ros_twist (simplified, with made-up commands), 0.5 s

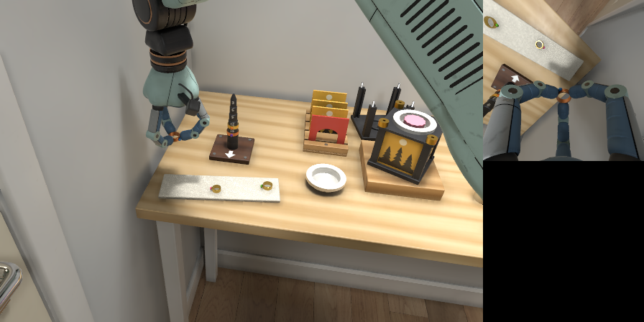R 567 91 112, 1 0 -100, 51 86 1, 19, tips 0 -17 132, 16 9 132, -15 9 132. Base. Camera -27 324 546, 66 -43 -61, -52 -85 3

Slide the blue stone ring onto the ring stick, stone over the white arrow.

twist: {linear: {x: 0.046, y: -0.165, z: 0.111}, angular: {x: 0.01, y: 0.00, z: -1.43}}
gripper: {position: 0.017}
thumb: {thumb_x: 0.000, thumb_y: 0.000, thumb_z: 0.000}
index: {index_x: 0.000, index_y: 0.000, index_z: 0.000}
middle: {middle_x: 0.000, middle_y: 0.000, middle_z: 0.000}
cmd_vel: {linear: {x: 0.000, y: 0.000}, angular: {z: 0.000}}
